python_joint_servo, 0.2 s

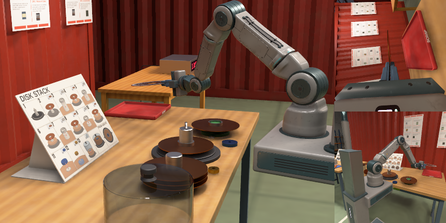R joints 9 49 -16 104 -3 -54 103, 742 -252 171, 94 -32 -13, -12 4 -99, 2. Torso joints 570. Base. Camera -234 1543 547, 46 -86 -24, -88 -47 0
arm.servo_j([0.160, 0.849, -0.272, 1.815, -0.053, -0.951, 1.799])
arm.gripper.move(0.002)
torso.move(0.570)
base.move(0.000, 0.000, 0.000)

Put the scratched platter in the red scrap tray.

arm.servo_j([0.172, 0.861, -0.269, 1.774, -0.060, -0.904, 1.810])
arm.gripper.move(0.000)
base.move(0.000, 0.000, 0.001)
